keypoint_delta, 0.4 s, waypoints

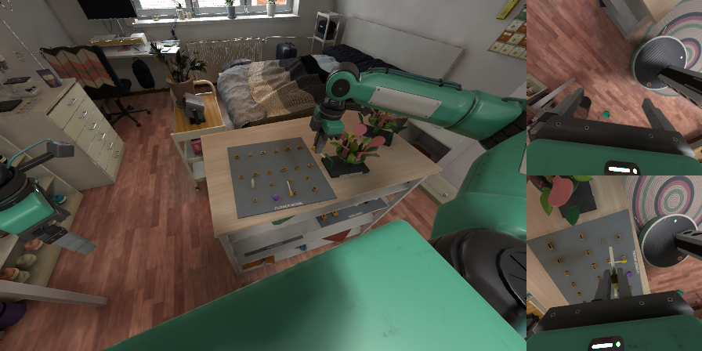R 184 384 447, -4 100 0, 14 0 -99, 13. L -382 345 146, 0 100 -1, 82 0 -58, 110. Base. Camera 1449, 1 76 65, 100 -1 0

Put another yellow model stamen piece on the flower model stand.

R657497531422478518402478544 L500500500500500501500500500 B500500500
